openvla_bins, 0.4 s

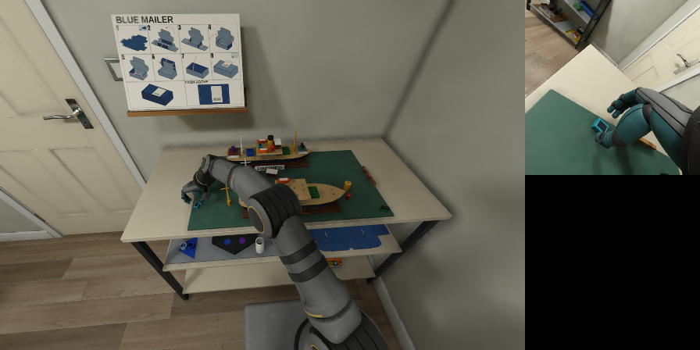R -260 102 768, 0 72 69, -98 -13 13, 38, tips 13 14 104, 18 65 106, 4 64 106. Base. Head -5 44. Camera 646, 0 -72 -69

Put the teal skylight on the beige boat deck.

130 133 133 128 129 129 87 128 133 128 128 123 128 128 123 128 128 128 128 128 128
